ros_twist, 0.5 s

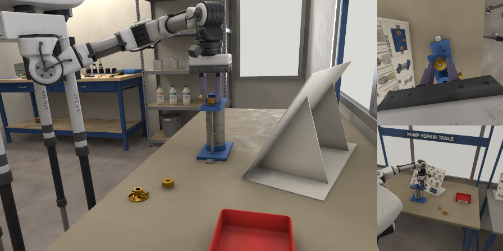R 773 193 184, 0 0 -100, -95 -32 0, 28. Base. Camera 1200 -474 322, -59 76 -26, 80 60 -5

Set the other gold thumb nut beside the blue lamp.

twist: {linear: {x: 0.000, y: 0.000, z: 0.000}, angular: {x: 0.00, y: 0.01, z: 0.60}}
gripper: {position: 0.019}
cmd_vel: {linear: {x: 0.000, y: 0.000}, angular: {z: 0.000}}
